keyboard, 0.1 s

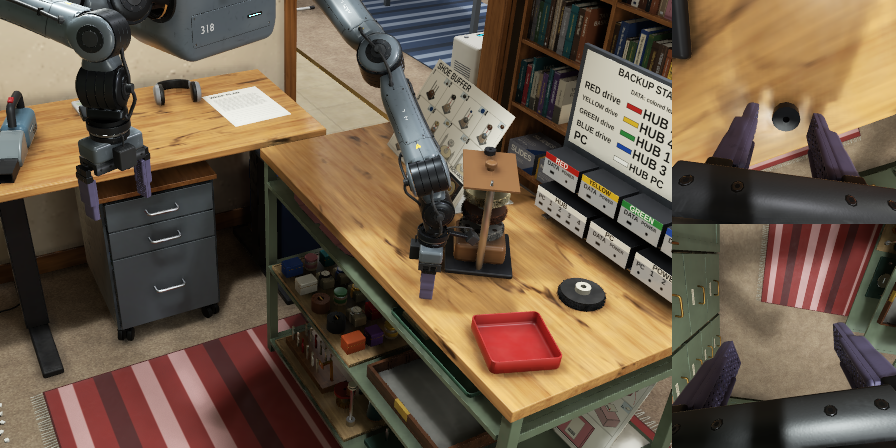R -349 705 1157, 0 100 0, 66 0 75, 94. L 240 1072 1425, -1 100 0, -13 0 -99, 50. Base. Camera 1099, 2 54 84, 100 -3 0

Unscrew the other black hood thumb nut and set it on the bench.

L> d1 r24 w2 e4
